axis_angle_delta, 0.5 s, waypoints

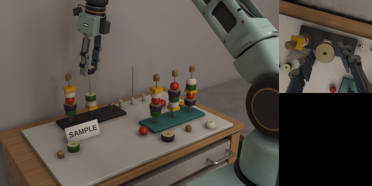R 693 79 207, 15 10 -98, 55 -83 0, 53. Base. Camera -242 476 517, 78 -50 -37, -54 -84 0

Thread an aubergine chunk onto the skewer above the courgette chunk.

position: 0.2 0.1 2.8; rotation: -0.56 0.83 0.00 8.7
base: 0.0 0.0 0.0
